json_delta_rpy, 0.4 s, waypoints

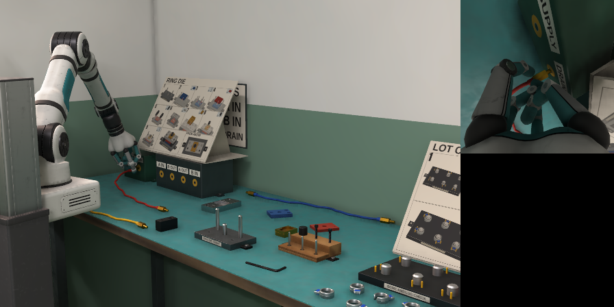R 664 280 54, 36 -10 -93, 2 -99 11, 17, tips 0 -20 142, -22 7 85, -3 -2 131, -15 20 146, 14 6 110. Base. Camera -1004 -1433 531, 79 59 -18, 60 -80 -1

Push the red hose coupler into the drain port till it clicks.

{"arm": {"position": {"x": -6.7, "y": 1.6, "z": -2.7}, "rotation": {"roll": -0.4, "pitch": -1.4, "yaw": 3.1}, "thumb": {"thumb_x": 0.0, "thumb_y": 1.5, "thumb_z": -1.0}, "index": {"index_x": 2.0, "index_y": -0.5, "index_z": 8.0}, "middle": {"middle_x": -0.6, "middle_y": -1.2, "middle_z": -1.6}, "ring": {"ring_x": -0.4, "ring_y": 0.8, "ring_z": -0.1}, "little": {"little_x": 6.3, "little_y": 0.8, "little_z": -13.7}}, "base": {"forward": 0.0, "left": 0.6, "turn_left": 0.1}}
